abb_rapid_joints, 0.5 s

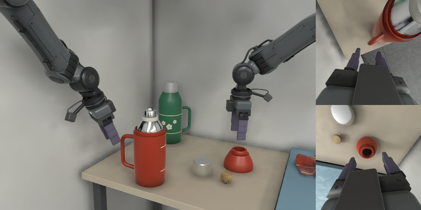R joints 1 33 -43 84 -41 -52 -12, 287 -225 132, 2 1 -100, 100 7 2, 80. L joints -43 12 -2 99 -28 -35 -24, 147 194 148, 22 -31 -93, -82 -58 0, 48. Torso joints 743. Base. Camera -706 -38 475, 96 10 -24, 10 -100 0
T_ROB_R: MoveAbsJ [0.9,32.8,-42.7,83.5,-41.0,-52.0,-12.0], vmax, fine, tool0;
T_ROB_R: g_MoveTo 79.7;
T_ROB_L: MoveAbsJ [-43.1,11.5,-2.2,99.0,-27.5,-35.3,-24.1], vmax, fine, tool0;
T_ROB_L: g_MoveTo 47.8;
Set_torso [742.5];
Set_base [0.0,0.0,0.0];

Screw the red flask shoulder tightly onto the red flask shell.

T_ROB_R: MoveAbsJ [2.5,31.8,-45.4,77.3,-37.6,-48.7,-16.4], vmax, fine, tool0;
T_ROB_L: MoveAbsJ [-42.2,11.3,-2.7,97.7,-26.9,-34.8,-24.7], vmax, fine, tool0;
T_ROB_L: g_MoveTo 43.8;
Set_base [0.0,-0.1,0.0];
